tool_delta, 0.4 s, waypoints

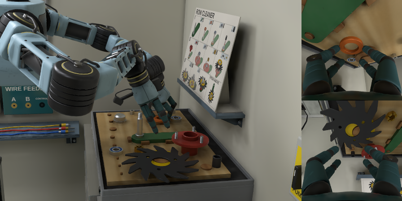R 35 386 1026, 42 91 8, -20 0 98, 56, tips 18 -36 131, 19 36 131, -19 36 131, -19 -36 131. L 61 475 1356, 21 90 39, -88 0 47, 48, tips 18 31 131, 19 -34 131, -19 -25 131, -19 26 131. Base. Camera 563, 1 30 95, 100 -4 0

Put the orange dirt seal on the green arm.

R500500500500500500501t500500500i500500500m500500500r500500500 L524504429527501556485t500496499i500506499m500500500r500500500
